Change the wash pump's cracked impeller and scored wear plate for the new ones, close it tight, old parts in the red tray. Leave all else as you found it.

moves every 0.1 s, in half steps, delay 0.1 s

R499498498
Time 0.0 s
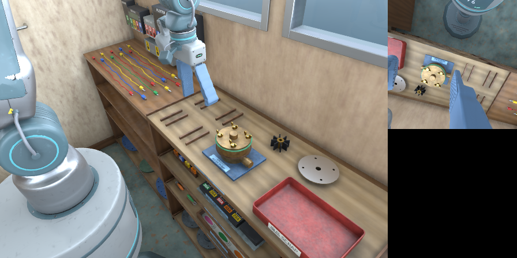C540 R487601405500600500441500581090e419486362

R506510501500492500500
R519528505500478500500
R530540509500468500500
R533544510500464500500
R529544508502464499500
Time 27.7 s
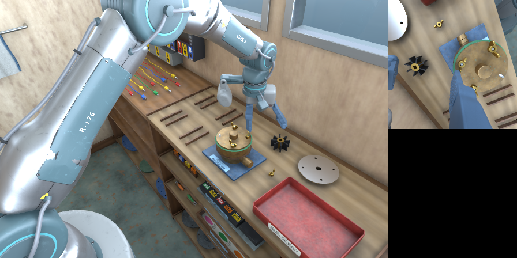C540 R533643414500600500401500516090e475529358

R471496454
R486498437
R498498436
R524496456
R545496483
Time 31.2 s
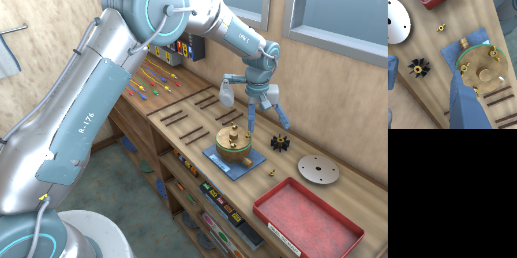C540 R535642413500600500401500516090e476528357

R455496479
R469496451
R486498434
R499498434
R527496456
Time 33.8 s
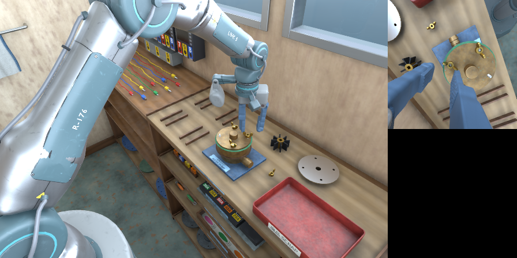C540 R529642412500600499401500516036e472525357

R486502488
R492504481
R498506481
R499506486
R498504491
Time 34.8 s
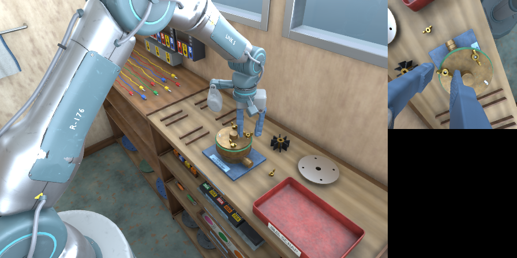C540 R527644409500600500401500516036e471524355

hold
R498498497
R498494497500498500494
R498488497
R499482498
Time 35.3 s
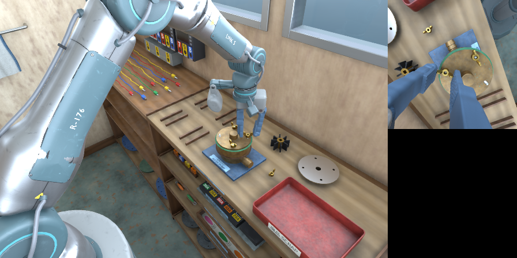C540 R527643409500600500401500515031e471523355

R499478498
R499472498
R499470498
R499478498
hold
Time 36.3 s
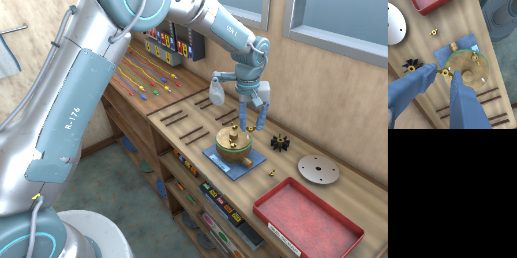C540 R530637407500600499400500509031e470521353

R577502459503462500500
R573508460502460499500
R563518463500460497500
R548536470500462497500
R535552477500462497500
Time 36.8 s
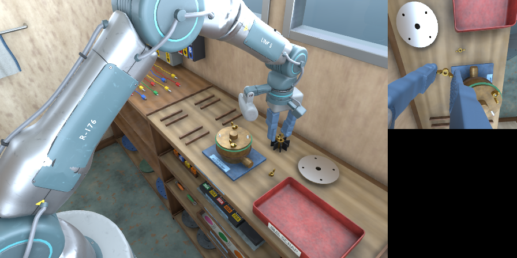C540 R549641397500600501404500474031e481528350

R522568483499462498500
R512576486500462500500
R504574489502468499500
R502564493502478499500
R499550496499488498500
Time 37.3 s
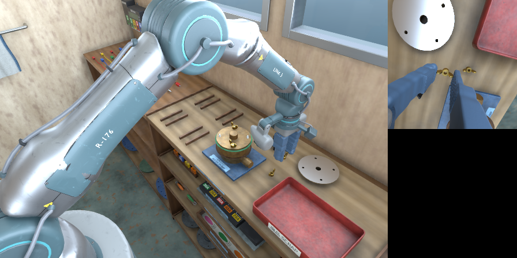C540 R554660394500600501417500444031e489538351

R499540498
R497528500
R497518500502500499510
R499506498502500499507
hold
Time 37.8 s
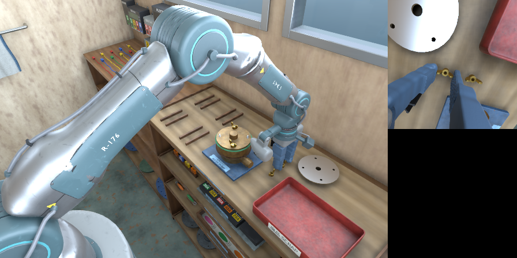C540 R554669393500600500419501441034e492544353

hold
hold
hold
hold
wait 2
R496486498
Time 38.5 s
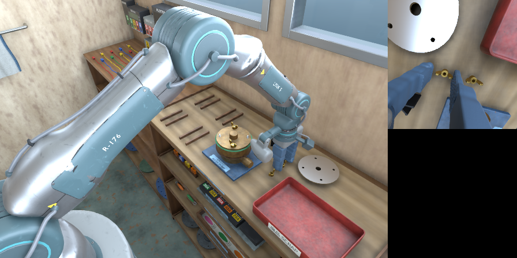C540 R554669393500600500419500441038e492544353

R495472497500502500500
R496452498500510500500
R496440501500522500500
R495430504500544500500
R495426507500566500500
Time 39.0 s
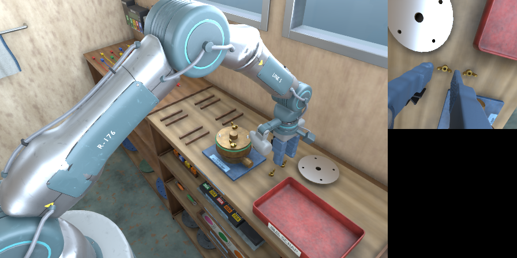C540 R554661393500600500415501448038e490539351

R495424509500576500500
R490428510500578503500
R483438514500578503500
R475450520500578500540
R465462527500578500540
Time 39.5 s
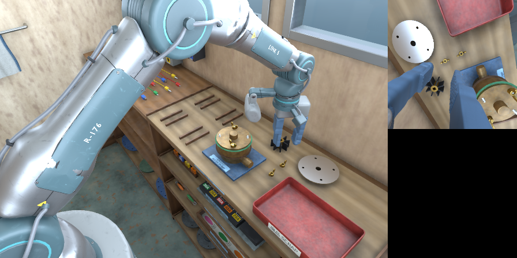C540 R552642396500600500401500513038e484530349

R455472533498578501540
R448482538498578501536
R442488543500578500500
R439492543500578500500
R439492543500578500500
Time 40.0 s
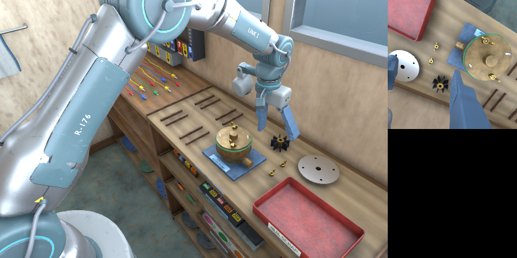C540 R540636406500600500434500576090e476525352

R441494544501578502500
R441494544501578502500
R445492541500572500500
R454492532500560500500
R472494517500536500500
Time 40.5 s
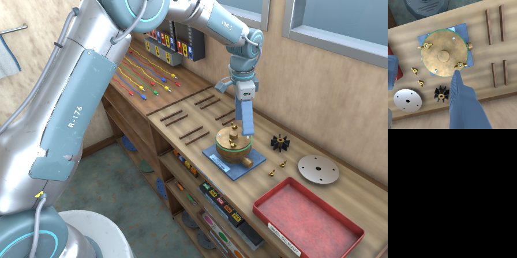C540 R523635419500600500505500600090e467523358

R491496505
R499498498501502502500
hold
hold
R488506484502500499500
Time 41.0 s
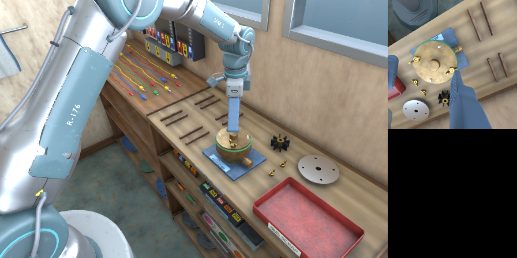C540 R521635421500600500516500599090e467523359

R476516473
R476522473500502500500
R485524481
R493526491
R498526494
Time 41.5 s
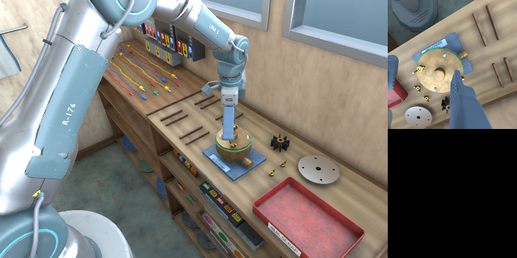C540 R517640416500600500517500599090e465521358

R511516494
R525504493
R532496492
R532496492
R535496496
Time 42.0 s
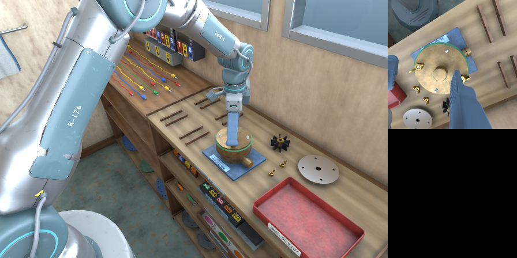C540 R521643415499600500517500599090e469524358

R544496501
R533498510
R513496520
R501496527
R498496530
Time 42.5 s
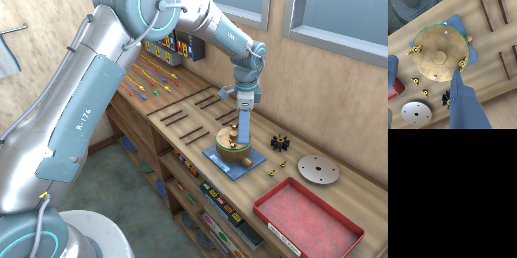C540 R528643417499600500517500599090e472528359

R498496520
hold
hold
hold
hold
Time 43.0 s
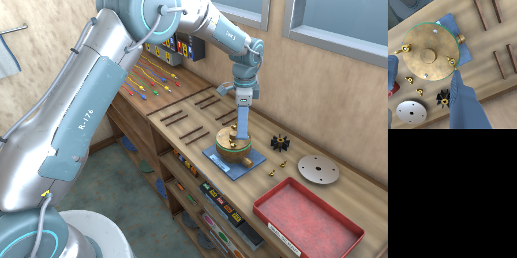C540 R528643421500600500517500599090e472530362

R475498504
R450498511
R432498508
R436496500
R457496475
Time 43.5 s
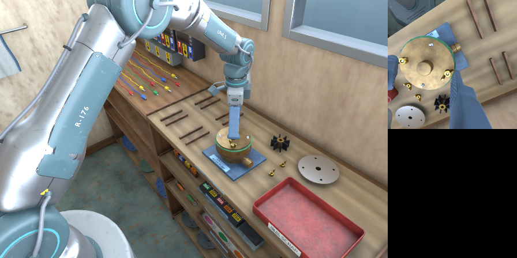C540 R520643423500600500517500599090e468527362

R483498452
R517496454
R546496468
R562498485
R563498496
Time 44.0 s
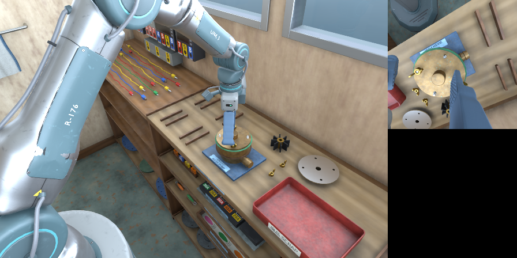C540 R519643416500600501517499599090e467523358

R543496522
R516498543
R479496542
R453496527
R435496511
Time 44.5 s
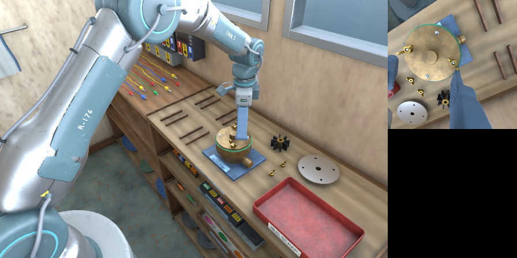C540 R527643422499600500517500599090e471529362

R434496501
R457496475
R484498451
R518498452
R545496467
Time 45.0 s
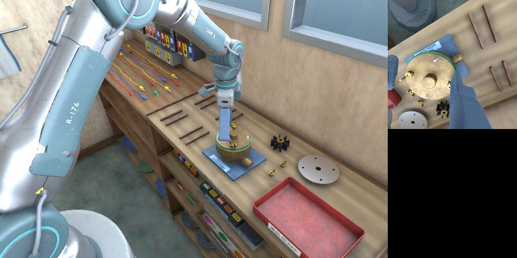C540 R515643419500600500517499599090e465522360

R562498485
R563498496
R545498521
R516496543
R479496542
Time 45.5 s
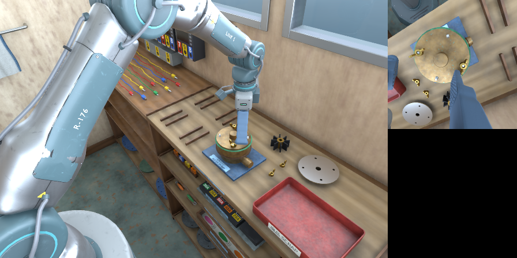C540 R528643417499600500517500599090e472527359

R451496528
R435498511
R436496500
R456496473
R483496452
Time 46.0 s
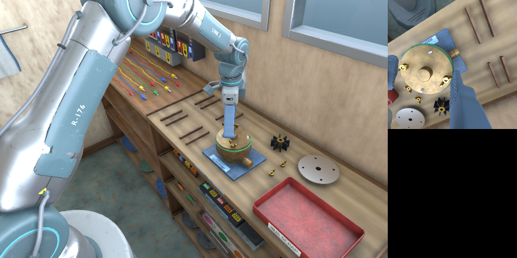C540 R517643423500600500517500599090e466525362

R518498452
R546496468
R562498485
R562498497
R545498521
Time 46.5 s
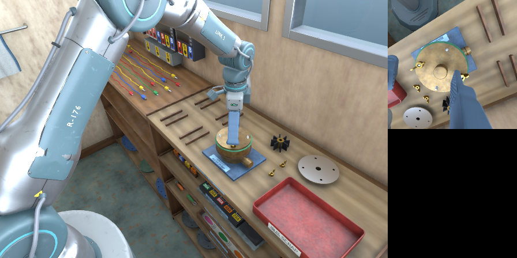C540 R522642415499600500517500599090e469524358

R515496542
R478496540
R451496528
R435496511
R436496500
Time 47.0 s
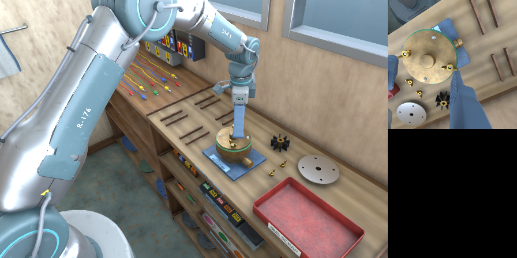C540 R524642423500600500517500599090e470528362

R457496475
R484498454
R518498452
R547496466
R562498485
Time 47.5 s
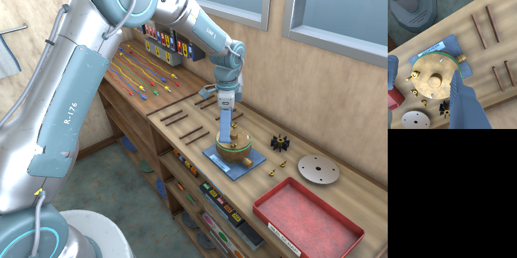C540 R517642416500600501517499599090e467522358

R562498495
R541498506
R517496515
R503496520
R498498520500500497460
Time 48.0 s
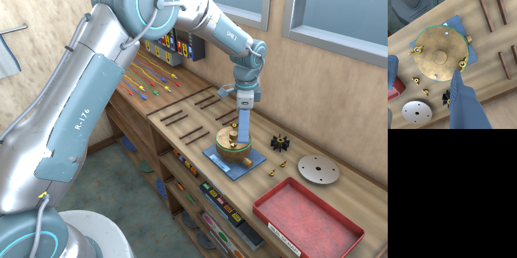C540 R528642417499600500517500599090e472527359

R494498518502500499460
R491496517500500500460
R491496512500500500462
R491498505
hold
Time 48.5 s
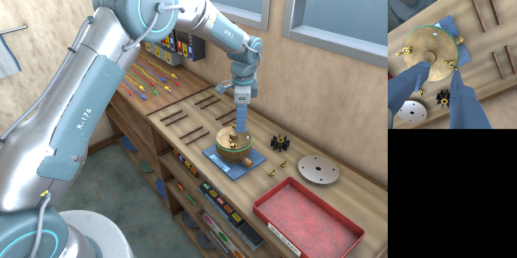C540 R527642422500600500517500599036e471529362

hold
R499498498
hold
hold
R499498506
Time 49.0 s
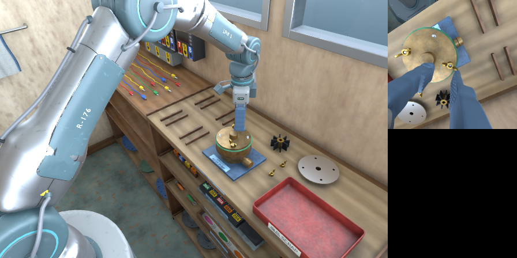C540 R526642422500600500517500599036e471529362

R499500511
R490502510
R482502504
R482504499
R488504497
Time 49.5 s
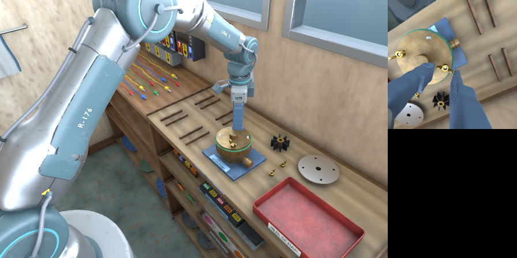C540 R524643425500600500517500599036e470529363

R495504497
R498502497
R499500496
R499498496500500500489
hold
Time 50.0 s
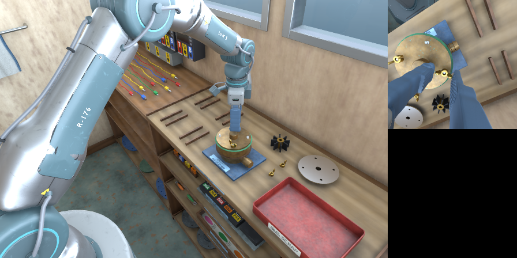C540 R523644425500600500517500599036e470529363

hold
hold
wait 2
R499496498
R499492498
R499486498
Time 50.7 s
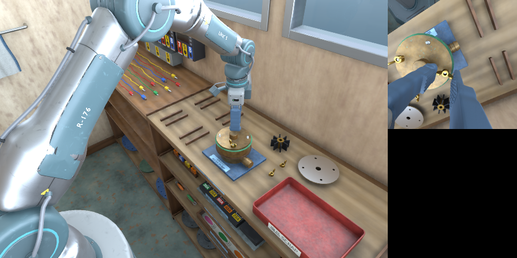C540 R523644424500600500517500599031e470529363

R499480498
R499478498
R500472497
R500470497
R499478496
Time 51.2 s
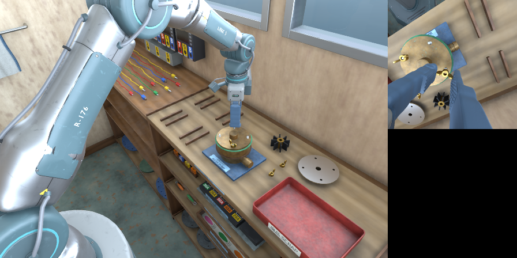C540 R523640424500600500517500599031e469527362

hold
hold
hold
R508498471500510500500
R518498442500520500500
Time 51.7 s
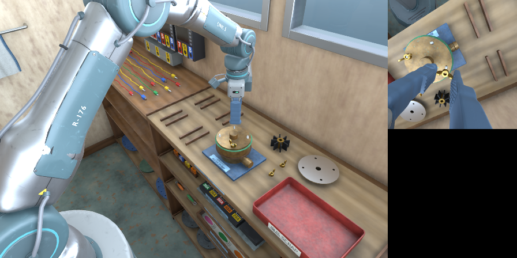C540 R523638424500600500517500599031e468526361

R527498418501528502500
R530498405500532500500
R532498398499534498500
R534500397499536498500
R533506400498536501500
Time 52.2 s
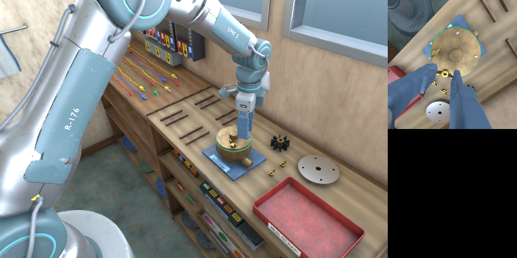C540 R530638401500600501544499590031e471518348

R529516408498536501500
R526538426499536498500
R518560445499536498500
R512578467497534500500
R509584483500532500500
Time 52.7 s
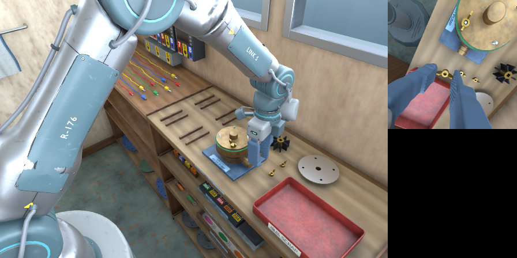C540 R537647382500600501569500572031e477519342

R504574492500524500500
R501558494499514498500
R499544496499506498500
R499536498
R499524498
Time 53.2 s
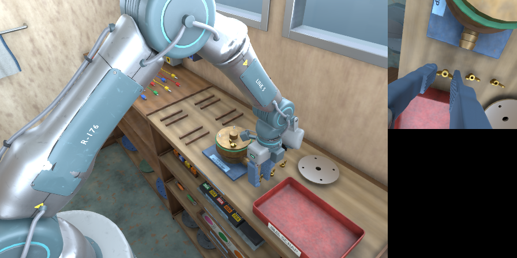C540 R539665379500600500582500558031e485529346

R499514498502500499510
R497506500502500499507
hold
hold
hold
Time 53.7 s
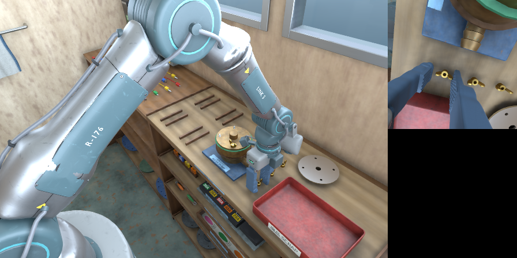C540 R538670379500600500582500558038e487532347

hold
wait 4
R501488502
R502476503
R500462503
R497448500500496500500
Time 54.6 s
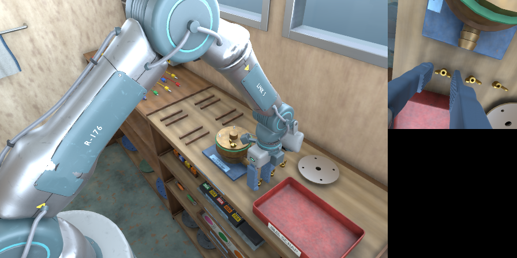C540 R539667380500600500582500558038e486531346

R494428502500482500500
R491414505500466500500
R486406511500456500500
R476408519500452500540
R459424532500450500540
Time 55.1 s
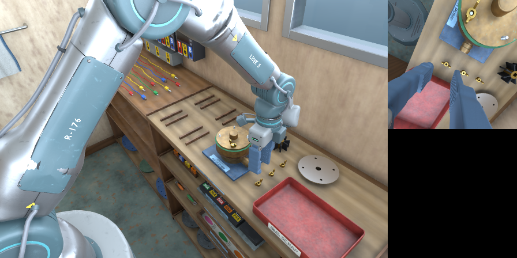C540 R537646381501600500564499577038e478520342

R442444546498448501540
R432466556498452501536
R432482556501458502500
R442490546501466502500
R456492532501476502500
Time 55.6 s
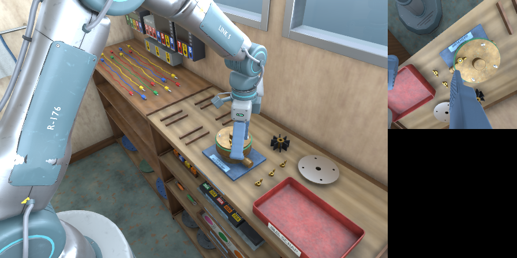C540 R522635395500600500525500597090e466513344

R475494517501488502500
R491496505
R499498498500500500500
hold
hold
R486506486
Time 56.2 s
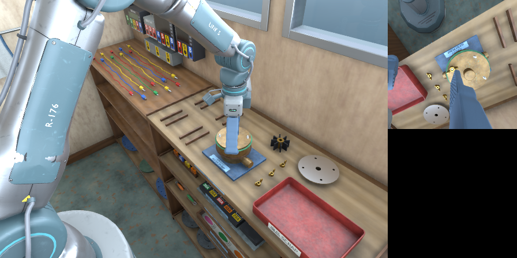C540 R517635398500600500517500598090e463512346

R473516475
R474520477
R482524484
R491528489
R498526494
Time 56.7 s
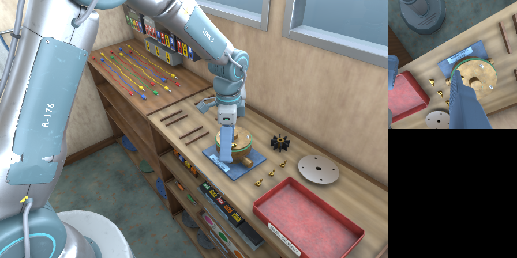C540 R513639394500600500517500598090e462511345

R512514496
R525502496
R531498494
R533498494
R535498496
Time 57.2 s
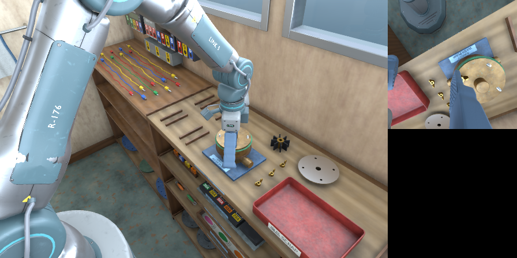C540 R516643393500600500517500598090e465514347

R543498499
R532498508
R513496520
R501494527
R498496530
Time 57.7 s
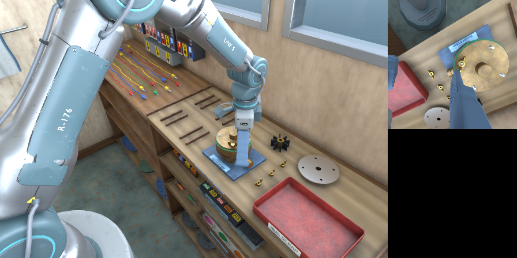C540 R524643395500600500517500598090e469517348

R498498520
hold
hold
R498496497
hold
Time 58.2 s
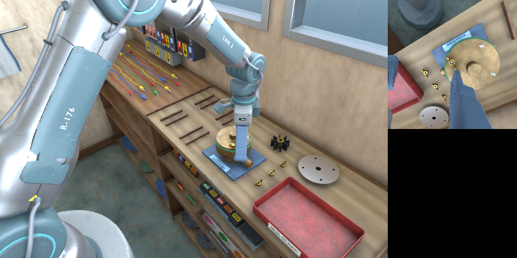C540 R524643399500600500517500598090e469518350

hold
R474496505
R450496511
R433496509
R436498500
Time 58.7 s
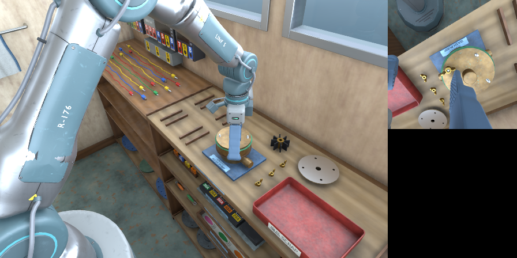C540 R518643401500600500517500598090e467517350

R459498477
R483498455
R517496454
R544498468
R562498485
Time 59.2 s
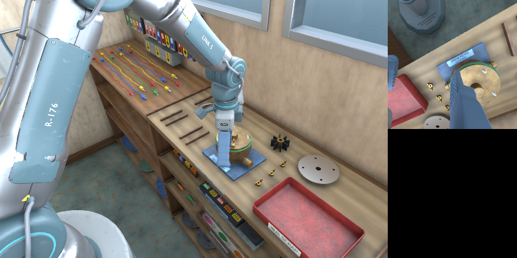C540 R513643394500600500517500598090e463512347

R563498496500500500500
R546496523
R516498543
R478498543
R450496527
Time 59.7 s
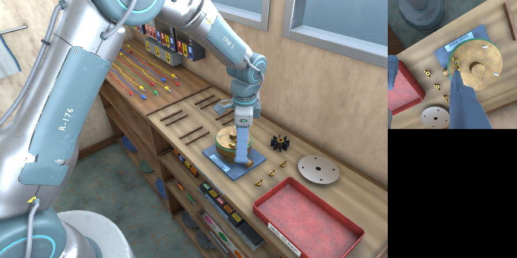C540 R524643399500600500517500598090e469518349

R435496511
R436496500
R457496475
R483498452
R517498454
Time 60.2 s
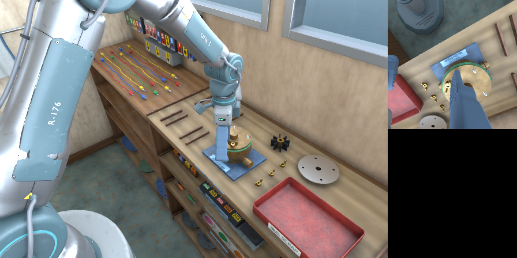C540 R511643398501600500517500599090e462513349

R545498470
R562498485
R563498496
R543496522
R516496543
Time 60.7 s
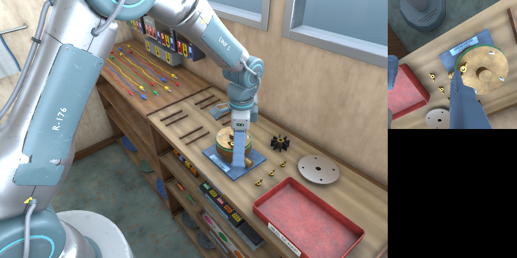C540 R523643394500600500517500598090e468515346

R479496542
R451498528
R435498511
R435496498
R457496475
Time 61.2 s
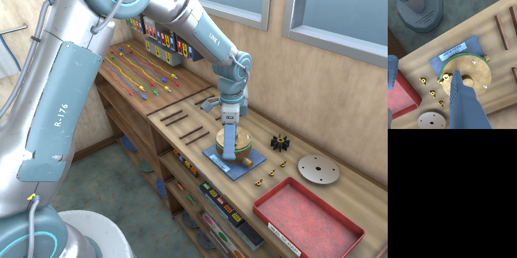C540 R514643401500600500517500598090e465516350

R481498454
R517498454
R546498468
R563496486
R562498497
